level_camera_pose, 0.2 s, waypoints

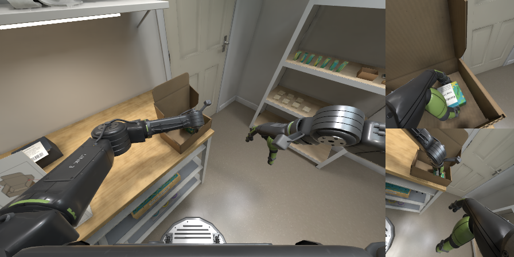R 236 388 250, 3 100 -8, -34 8 94, 91, tips 15 -6 124, 24 100 126, 6 99 125, -10 40 66, -21 40 59. L 3 540 512, 31 91 28, 73 -4 -69, 57, tips 15 -11 124, 23 -83 126, 7 -83 125, -10 -43 56, -22 -42 51. Base. Head 0 48. Camera 1422, 0 74 67, 100 0 0
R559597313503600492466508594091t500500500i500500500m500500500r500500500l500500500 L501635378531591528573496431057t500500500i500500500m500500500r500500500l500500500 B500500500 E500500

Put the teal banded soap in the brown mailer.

R559597313502600492466508594091 L501635378531591528573496431077t500514500i500487500m500488500r500501502l500502503 E499498
